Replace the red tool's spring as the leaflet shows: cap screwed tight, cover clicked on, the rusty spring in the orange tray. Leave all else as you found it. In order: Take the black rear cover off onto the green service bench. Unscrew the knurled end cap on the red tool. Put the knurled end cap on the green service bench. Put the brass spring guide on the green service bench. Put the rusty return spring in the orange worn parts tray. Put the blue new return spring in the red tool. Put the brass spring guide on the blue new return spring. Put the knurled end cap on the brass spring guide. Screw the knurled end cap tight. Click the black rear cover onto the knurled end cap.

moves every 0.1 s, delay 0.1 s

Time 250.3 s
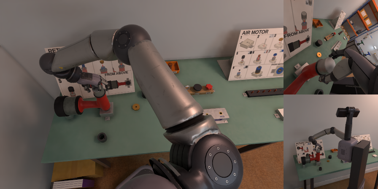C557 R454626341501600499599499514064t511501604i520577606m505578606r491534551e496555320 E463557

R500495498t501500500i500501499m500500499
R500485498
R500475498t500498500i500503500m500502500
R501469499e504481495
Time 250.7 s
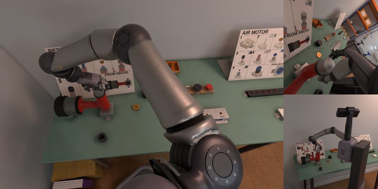C557 R454625340501600499599499514063t512501604i520577605m505577605r491534555e497554319 E463557

R506468497502499501500t500497500i500503500m500503500e510475495
R518471493504496501500e521469497
R532476490508493502500t501496500i500503500m500504500
R548482488511491503500
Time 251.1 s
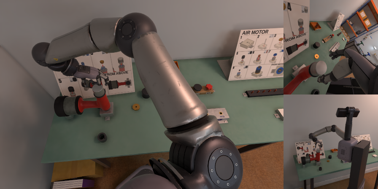C557 R456615340500600501599500516069t512498604i520581605m505580605r491534555e500547318 E463557

R557494490512490503500t500497500i500503500m500503500
R559511497510491503500
R554525504509491503500t500499500
R546532510509491504500m500501500
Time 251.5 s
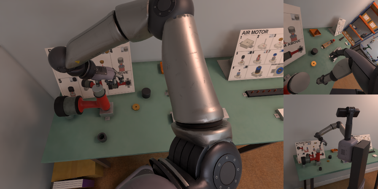C557 R472612338496599513597500526077t512495604i520584605m506584605r491534555e517537319 E463557

R539535512511489505500
R536536513513488507500
R535539514514486509500
R536542516515485510500
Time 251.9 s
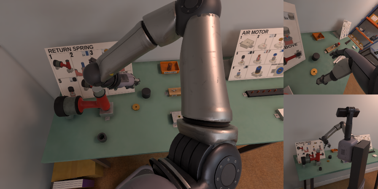C557 R486624342488596524593502537078t513494604i520584605m506584605r491534555e529538321 E463557

R536546518515484510500e531525509
R537549519515485510500e530531510
R537551520515485509500e527536510
R537553521514486509500e526539510
